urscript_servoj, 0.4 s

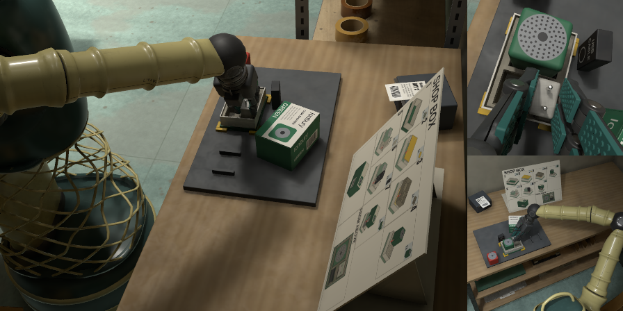R joints 149 47 31 111 -35 -51 127, 690 -221 87, 9 46 -88, 98 -17 1, 25. Torso joints 444. Camera 814 -1222 928, -12 70 -71, 99 7 -10
servoj([2.5953, 0.8142, 0.5356, 1.9322, -0.6052, -0.8980, 2.2108])
rq_move(197)
set_torso([0.444])

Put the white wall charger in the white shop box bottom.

servoj([2.5920, 0.8137, 0.5317, 1.9357, -0.6065, -0.8895, 2.2086])
rq_move(212)
